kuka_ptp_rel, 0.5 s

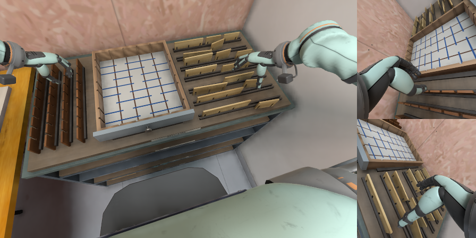R joints -2 83 7 127 94 -66 31, 402 -347 192, 0 0 -100, 91 42 0, 81, tips 13 -10 103, 18 89 104, 3 90 105. L joints 61 65 -51 90 113 -65 -6, 560 235 174, 0 0 -100, -57 82 0, 24, tips 13 -21 105, 18 -58 105, 3 -58 105. Torso joints 242. Base. Camera 124 -20 587, 42 -15 -89, -27 -96 3

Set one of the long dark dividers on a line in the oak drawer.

L: PTP_REL {A1 -3.56, A2 -4.71, A3 2.68, A4 -7.61, A5 12.96, A6 -11.05, A7 -25.25}
L: GRIP(24.1)
